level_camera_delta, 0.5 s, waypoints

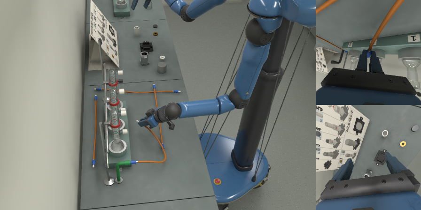R -103 1130 2046, -38 93 6, 73 25 64, 94. L -63 1308 1214, -64 69 32, -45 0 -89, 13. Base. Camera 2213, 1 70 72, 100 -1 0

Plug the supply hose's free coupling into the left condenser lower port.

R500500500 L519427406499447500487 B500500500
